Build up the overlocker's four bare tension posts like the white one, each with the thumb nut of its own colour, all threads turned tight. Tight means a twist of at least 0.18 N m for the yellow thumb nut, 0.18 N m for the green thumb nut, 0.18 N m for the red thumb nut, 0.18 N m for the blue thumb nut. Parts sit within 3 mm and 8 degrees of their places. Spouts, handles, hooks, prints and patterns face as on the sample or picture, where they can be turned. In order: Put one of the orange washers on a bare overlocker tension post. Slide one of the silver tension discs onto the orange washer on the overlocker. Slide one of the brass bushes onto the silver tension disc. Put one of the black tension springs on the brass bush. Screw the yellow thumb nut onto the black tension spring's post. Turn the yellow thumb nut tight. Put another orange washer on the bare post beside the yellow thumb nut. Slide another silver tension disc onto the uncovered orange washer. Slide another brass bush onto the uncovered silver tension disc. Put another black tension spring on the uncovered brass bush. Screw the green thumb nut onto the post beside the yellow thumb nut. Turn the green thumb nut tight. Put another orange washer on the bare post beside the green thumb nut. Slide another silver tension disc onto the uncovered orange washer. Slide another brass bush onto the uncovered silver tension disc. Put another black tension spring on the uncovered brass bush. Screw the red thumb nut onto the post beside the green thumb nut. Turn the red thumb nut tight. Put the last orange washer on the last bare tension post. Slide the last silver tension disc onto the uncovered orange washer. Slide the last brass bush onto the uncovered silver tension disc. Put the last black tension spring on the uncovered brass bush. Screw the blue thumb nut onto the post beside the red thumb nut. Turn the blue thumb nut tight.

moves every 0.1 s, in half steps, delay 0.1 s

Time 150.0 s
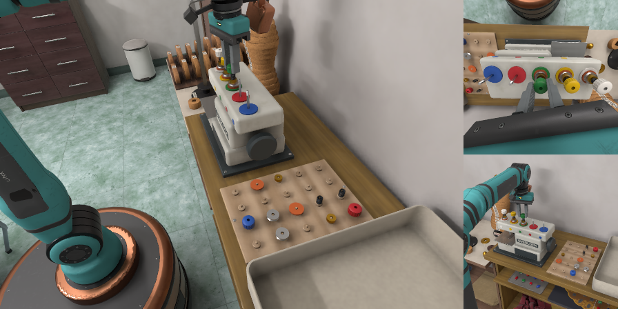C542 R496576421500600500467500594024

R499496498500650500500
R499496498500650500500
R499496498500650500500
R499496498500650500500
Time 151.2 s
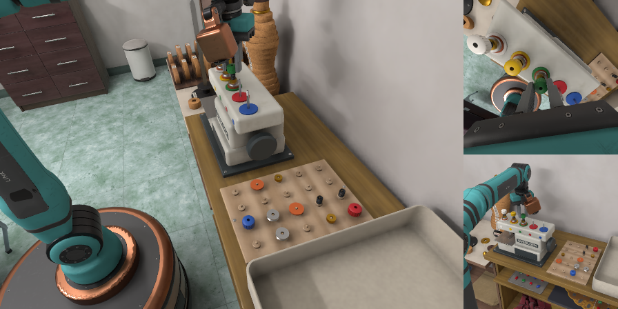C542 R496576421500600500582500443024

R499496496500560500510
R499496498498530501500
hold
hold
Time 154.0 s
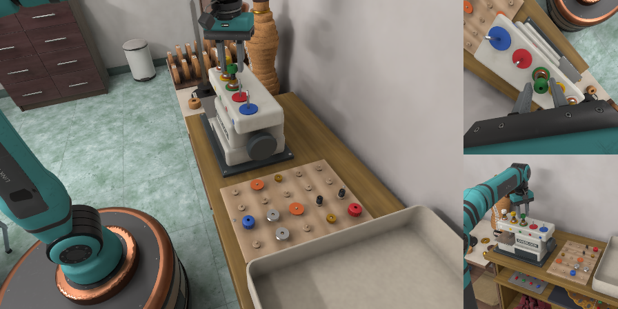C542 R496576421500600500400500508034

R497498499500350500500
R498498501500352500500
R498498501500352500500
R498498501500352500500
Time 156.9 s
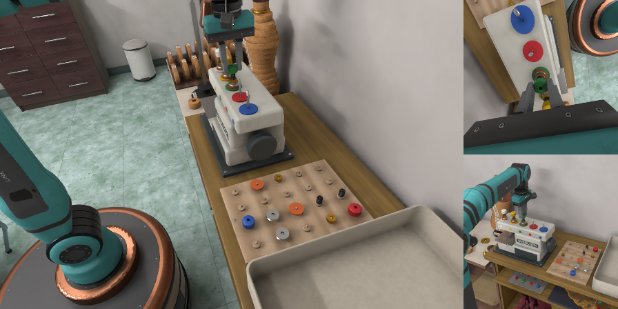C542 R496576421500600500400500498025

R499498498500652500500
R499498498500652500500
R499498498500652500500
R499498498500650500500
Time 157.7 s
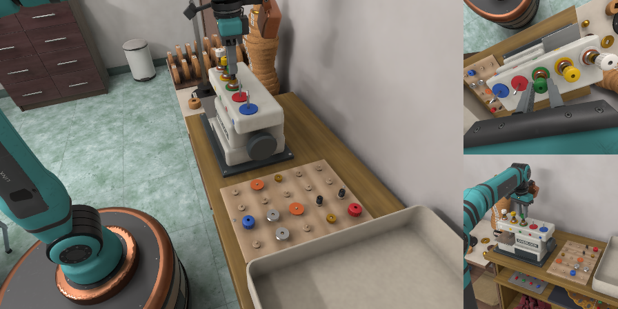C542 R496576421500600500508500600025

R499498498500650500500
R499498498500650500500
R499498498500650500500
R499498498500652500500
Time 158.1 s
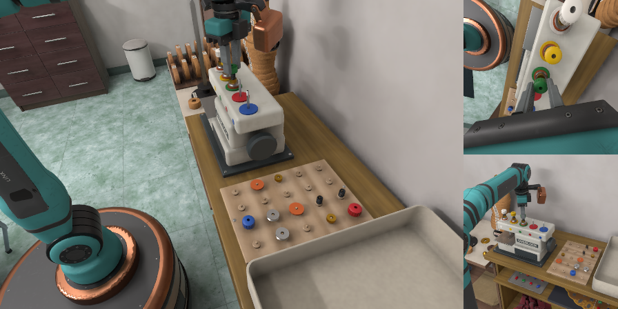C542 R496577421500600500579500561025

R499498498500652500500
R499496498500652500500
R499496498500650500500
R499496498500650500500
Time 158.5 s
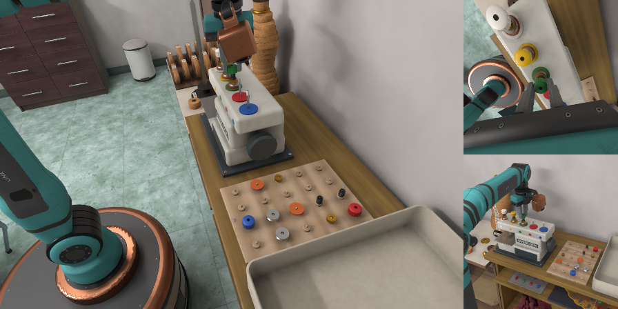C542 R496577421500600500598500481025

R499496498500646500500
R499496498500616500500
R499496498500582500510
R499496498500544500509
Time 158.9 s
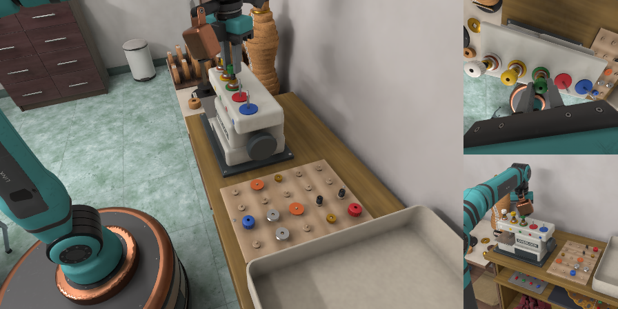C542 R496577421500600500564500423025

hold
R499496498500508500500
hold
R497498499
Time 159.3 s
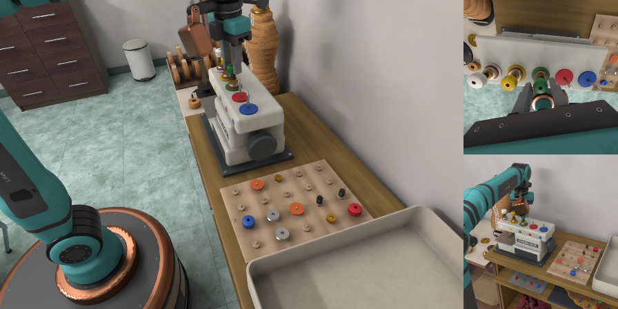C542 R496576421500600500557500418034

R497498499500498500500
R497500499500484500500
R497500499500464500500
R497500499500428500500
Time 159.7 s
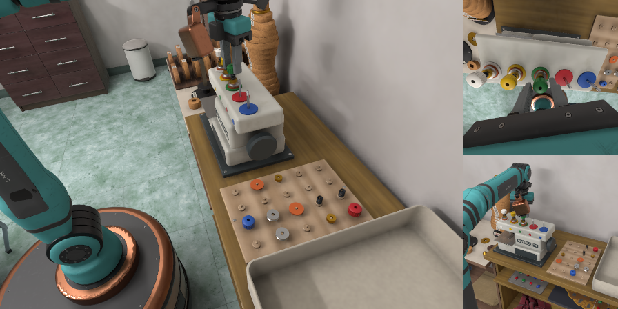C542 R496577421500600500563500422034

R497498499500394500500
R497498499499368498500
R498498501499356498500
R498498501499352498500
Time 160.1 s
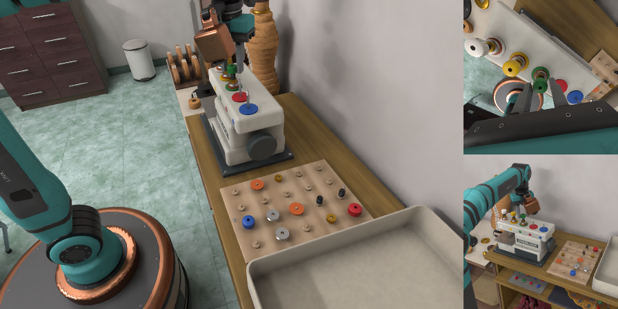C542 R496577421500600500597500476034

R498498501500352500500
R499498498500352500500
R497498499500352500500
R497498499500352500500
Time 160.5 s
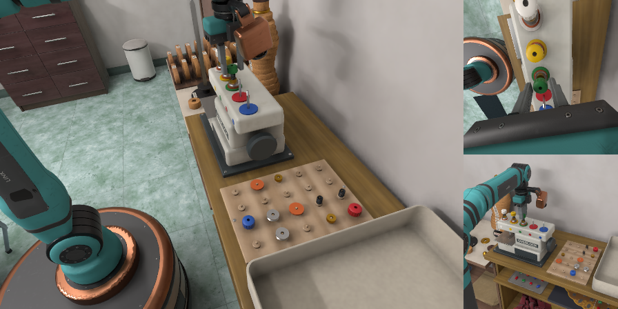C542 R496577421500600500584500555034

R497498499500352500500
R497498499500352500500
R499498498502352499500
R497498499502352499500
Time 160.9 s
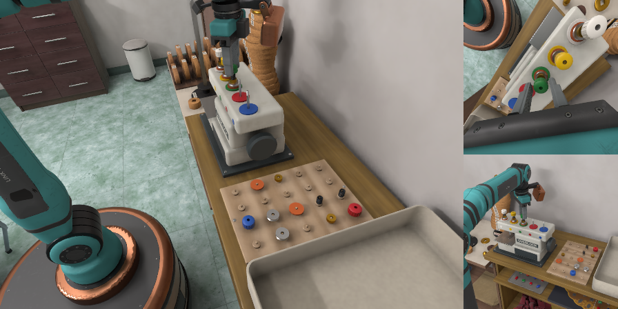C542 R496577421500600499516501599034

R497496499502352499500
R497496499500350500500
R497498499500350500500
R500498500500352500500
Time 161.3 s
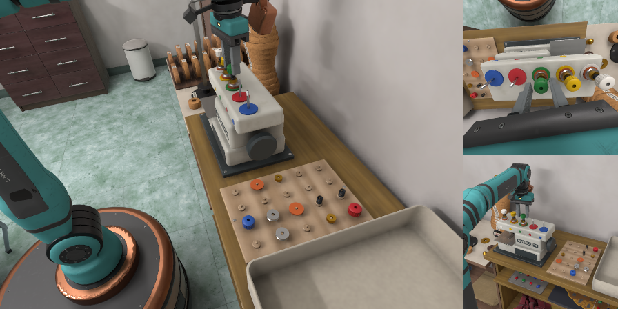C542 R496577421500600500438500578034

R500498500500352500500
R499498498500352500500
R497498499500352500500
R497498499501352502500
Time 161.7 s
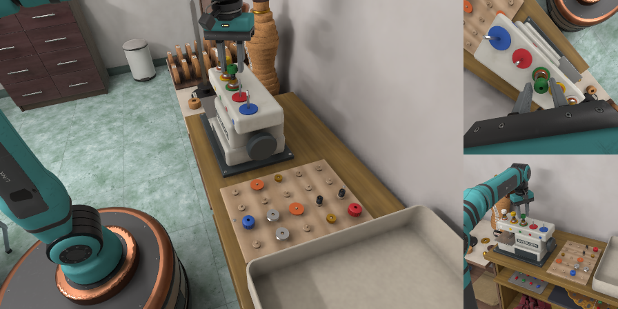C542 R496577421500600500400500508034

R497498499501352502500
R500498500500352500500
R498498501500350500500
R497498499500350500500
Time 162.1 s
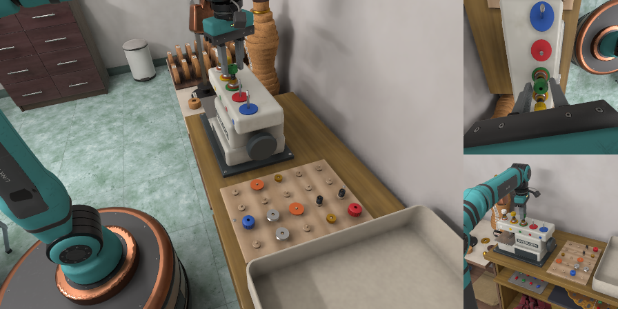C542 R496577421500600500427500432034

R497498499500350500500
R497498499500352500500
R498498501500360500500
R498498501498398501500
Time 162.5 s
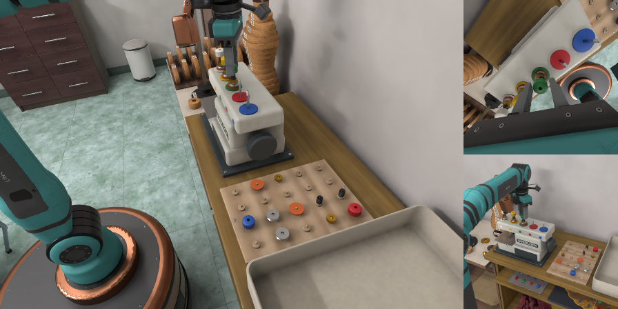C542 R496577421500600500500500400034

R500498500498442501500
hold
hold
R497496499
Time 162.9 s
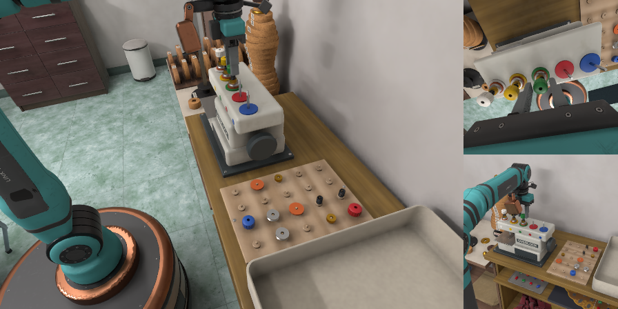C542 R496577421500600500525500403034

hold
R497498499500500500466
R497498499
hold
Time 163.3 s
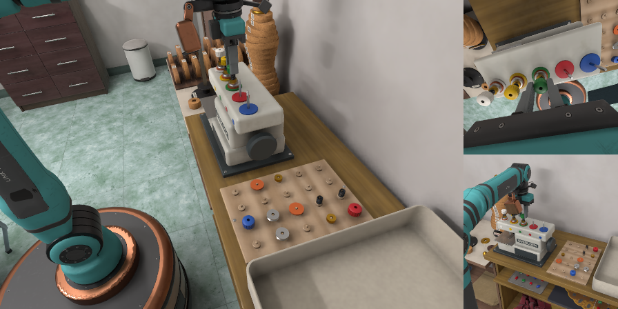C542 R496577421500600500526500403025

hold
R497498499500524500500
R497498499500564500500
R497498499499604498500
R497498499499630498500
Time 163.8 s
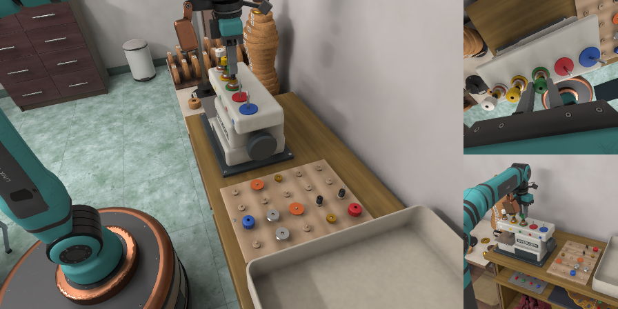C542 R496577421500600500498500400025

R497498499499642498500
R499498498499648498500
R499498498499650498500
R499498498499650498500
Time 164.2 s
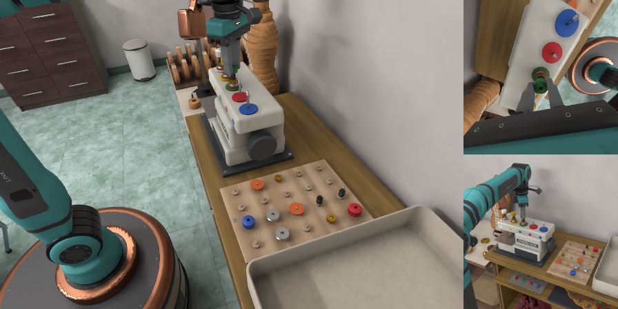C542 R496577421500600500427500432025

R499498498499650498500
R499498498499650498500
R499498498500650500500
R499498498500650500500
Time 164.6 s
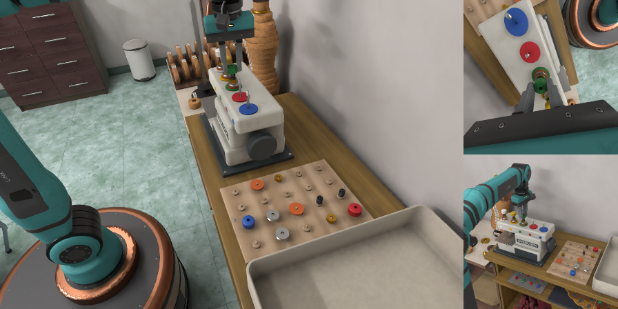C542 R496577421500600500400500509025

R499498498498650501500
R499498498498650501500
R499498498498650501500
R499498498500650500500
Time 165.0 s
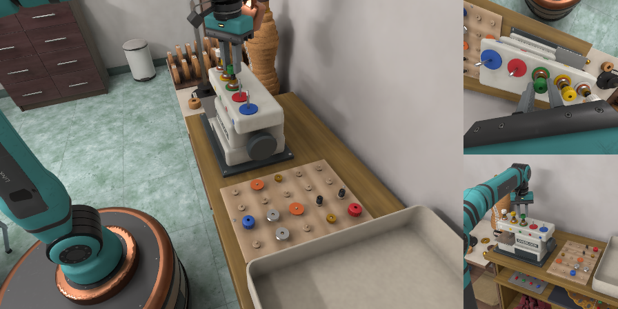C542 R496577421500600500439500580025

R499498498500650500500
R499498498500650500500
R499498498500652500500
R499498498500652500500
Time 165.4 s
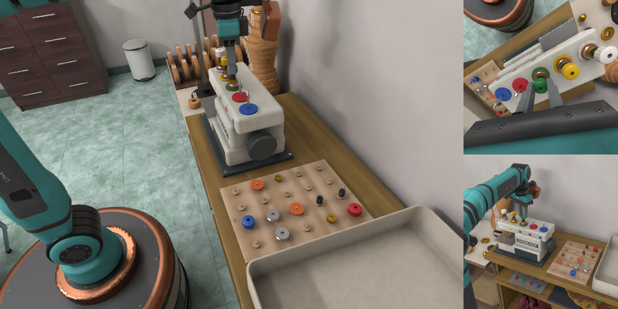C542 R496577421500600500519500598025

R499498498500650500500
R499498498500650500500
R499498498500650500500
R499496498500650500500
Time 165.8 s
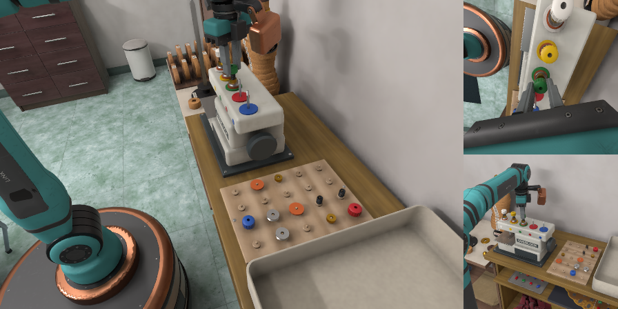C542 R496577421500600500586500552025

R499496498500650500500
R499496498500650500500
R499496496500650500500
R499496496500650500500
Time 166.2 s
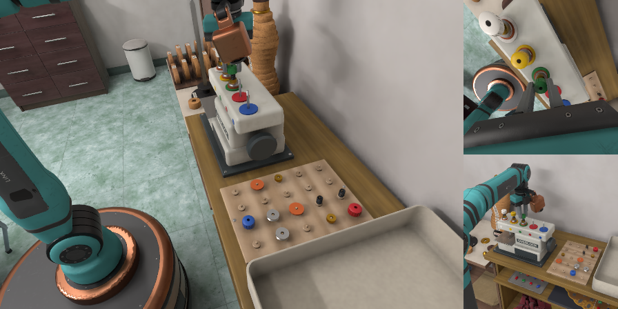C542 R496577421500600500596500471025

R499496496500632500500
R499496496500600500500
R499496498500562500510
R499496498500532500509
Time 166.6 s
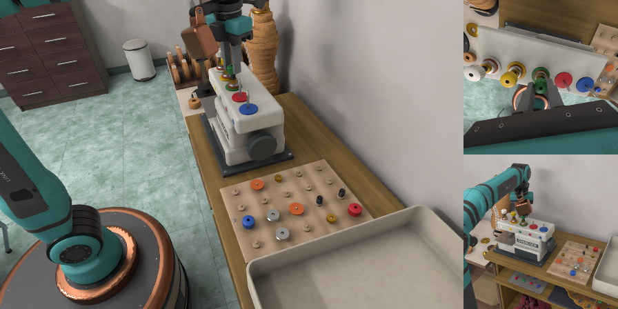C542 R496577421500600500561500421029

hold
R497498499
R497500499500492500500
R497500499500476500500
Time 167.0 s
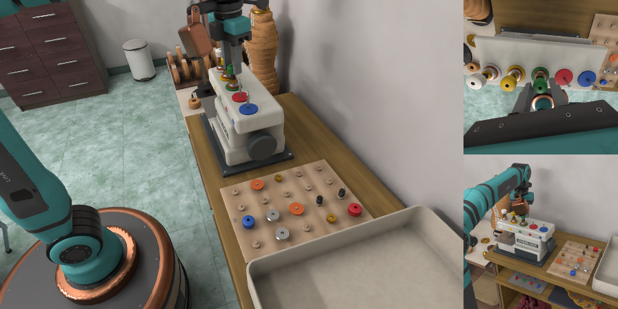C542 R496577421500600500557500418034

R497500499500448500500
R497498499500414500500
R497498499500386500500
R498498501500370500500
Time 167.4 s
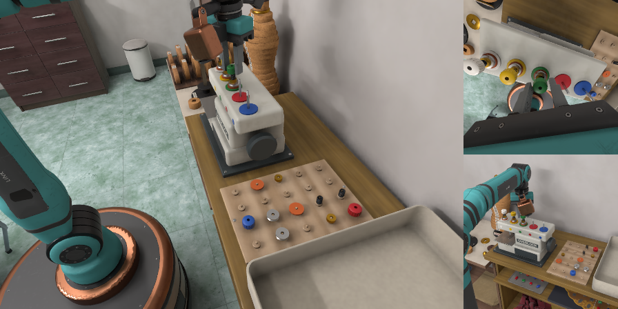C542 R496577420500600500585500447034

R498498501500364500500
R498498501500362500500
R497498499500362500500
R497498499502362499500
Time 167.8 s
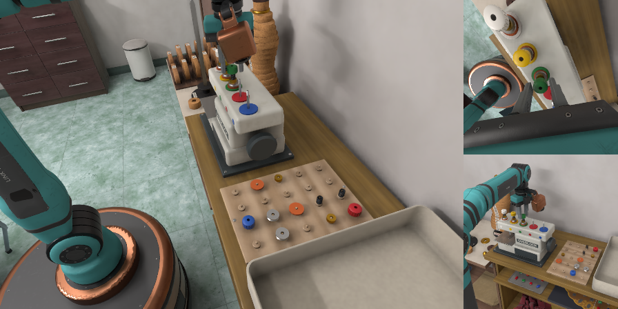C542 R496577421500600499598500520034

R497498499502362499500
R499498498502362499500
R499498498500362500500
R497498499500360500500
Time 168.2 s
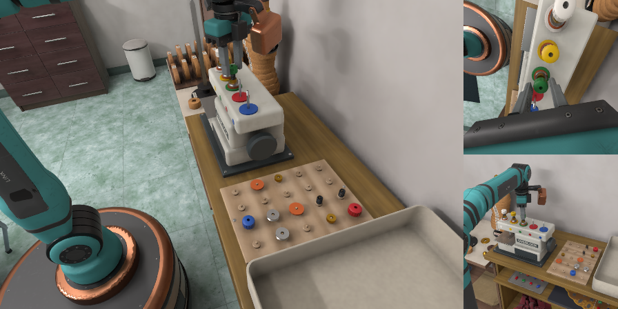C542 R496577421500600500557500582034

R497498499500360500500
R497496499500360500500
R497498499502362499500
R498498501502362499500
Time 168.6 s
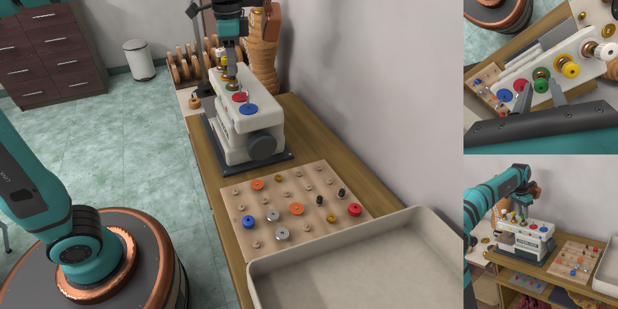C542 R496577421500600500482500598034

R498498501502362499500
R500498500500362500500
R499498498500362500500
R499498498500360500500
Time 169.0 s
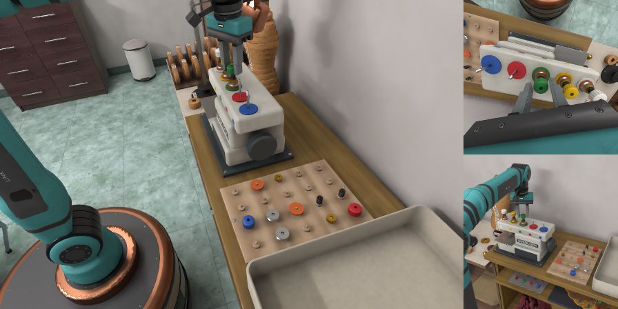C542 R496577421500600500419500558034

R497498499500360500500
R497496499500362500500
R497498499500362500500
R497498499500362500500
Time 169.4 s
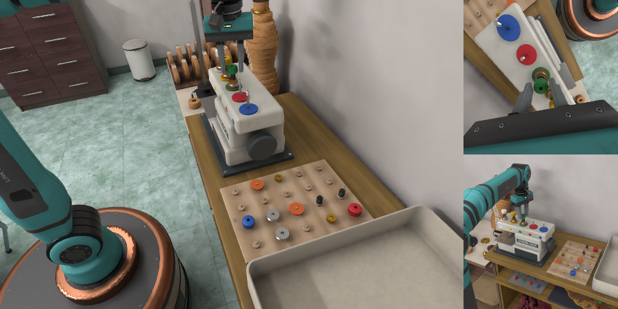C542 R496577421500600500401500485034

R497498499500384500500
R498498501500426500500
R500498500500464500500
hold
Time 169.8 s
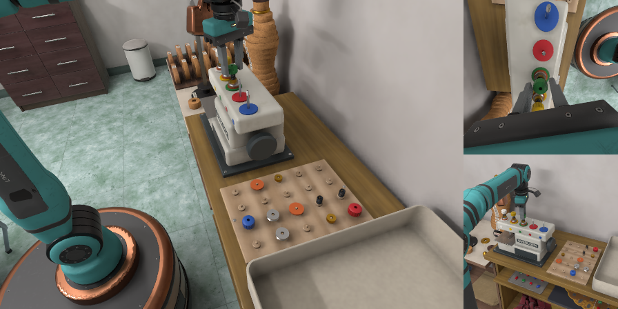C542 R496577421500600500421500439034

hold
hold
hold
R497498499500500500494
hold
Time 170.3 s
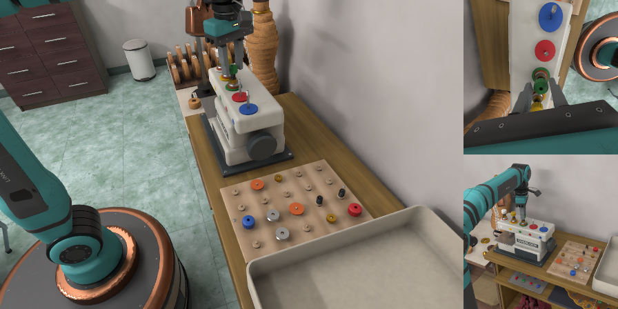C542 R496577421500600500422500438030

R497498499500500500494
hold
R497496499500508500500
R497496499500546500500
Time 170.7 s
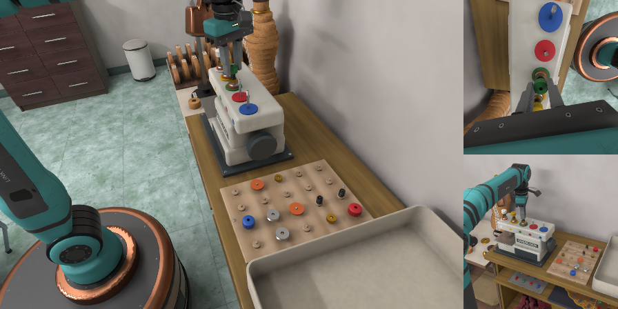C542 R496577421500600500422500438026

R497496499500590500494
R497496499500624500500
R497496499500640500500
R498496501500646500500
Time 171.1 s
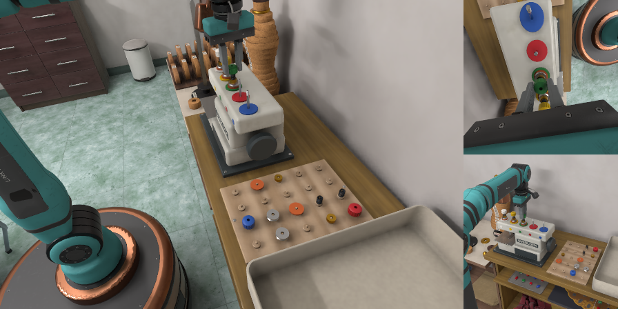C542 R496577420500600500402500481025

R498496501500648500500
R500496500500650500500
R500496500500650500500
R500496500500650500500
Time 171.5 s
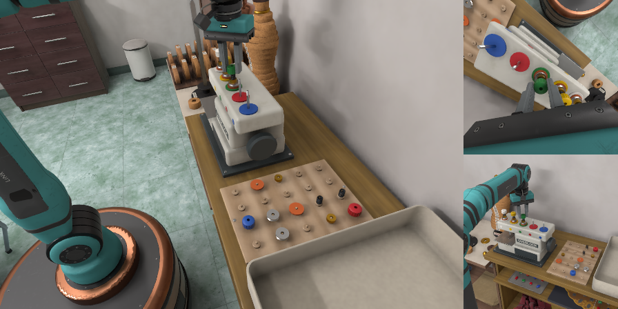C542 R496577421500600500419500559025

R500496500500648500500
R500496500500648500500
R500496500500648500500
R501496497500648500500
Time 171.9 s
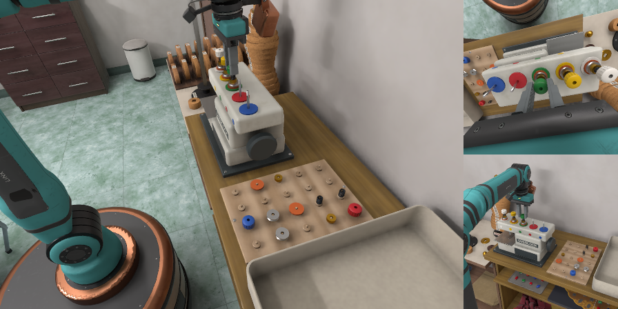C542 R495577421500600500489500599025

R501496497500650500500
R501496497500650500500
R501496497500650500500
R501496497500648500500
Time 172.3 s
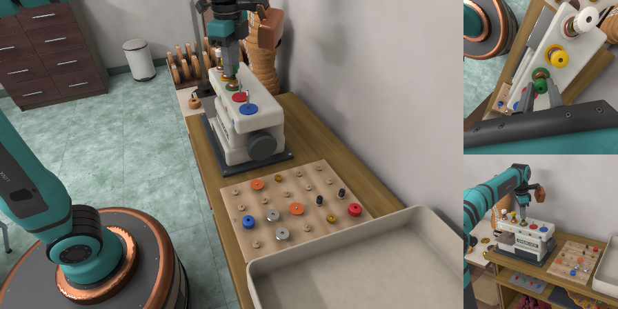C542 R496577421500600500566500575025

R501496496500644500500
R499496496500622500500
R499496496500594500500
R499496496500558500500
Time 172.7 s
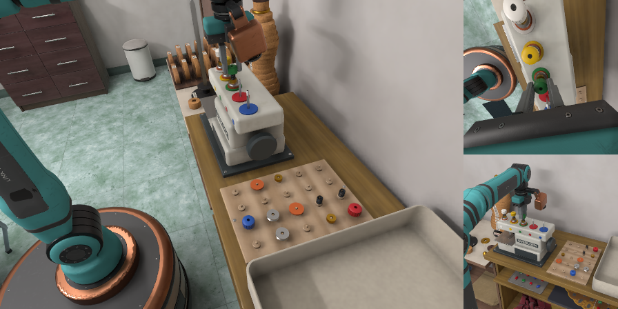C542 R496577421500600500600500510025

hold
hold
hold
hold
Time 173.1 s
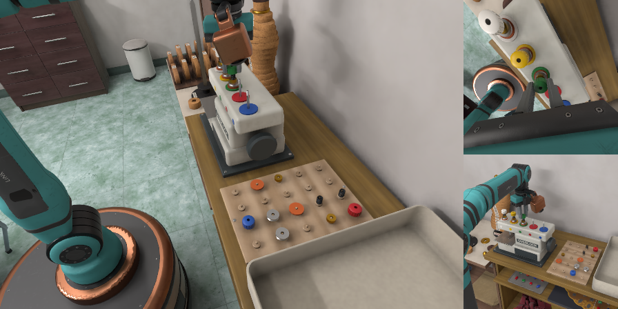C542 R496577421500600500600500492025

hold
R500496500500524500500
R500496500500548500500
R500496500500564500500
